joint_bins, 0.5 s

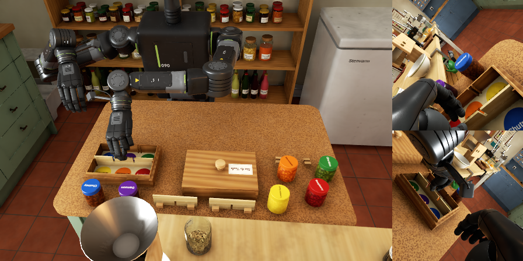R joints 56 66 -11 132 79 -90 27, 420 -272 997, 13 6 -99, 92 38 14, 60, tips 14 9 124, 21 84 125, 4 84 125, -13 85 122, -28 87 109. L joints 103 -2 -88 79 47 -92 77, 578 -97 923, 16 15 -98, -99 1 -16, 8, tips 14 -37 123, 21 -59 125, 5 -61 125, -10 -42 58, -22 -41 53. Torso joints 190. Base. Camera 1209 225 1590, -75 -10 -66, -11 99 -3

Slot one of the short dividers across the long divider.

127 128 128 128 127 129 128 160 128 128 128 128 128 128 128 128 128 128 128 128 128 128 128 127 169 150 142 143 150 114 41 129 130 129 129 127 128 128 127 129 128 128 132 128 129 131 129 128 128 128
